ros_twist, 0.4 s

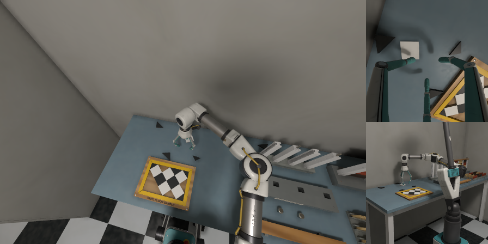R 640 83 45, -2 -3 -100, -100 2 2, 74, tips 0 -43 200, 38 22 200, -38 22 200. Base. Camera 280 13 861, 54 13 -83, 23 -97 0

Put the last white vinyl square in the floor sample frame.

twist: {linear: {x: 0.106, y: -0.014, z: -0.023}, angular: {x: 0.03, y: -0.03, z: -0.02}}
gripper: {position: 0.074}
thumb: {thumb_x: 0.000, thumb_y: 0.000, thumb_z: 0.000}
index: {index_x: 0.000, index_y: 0.000, index_z: 0.000}
middle: {middle_x: 0.000, middle_y: 0.000, middle_z: 0.000}
cmd_vel: {linear: {x: 0.000, y: 0.000}, angular: {z: 0.000}}
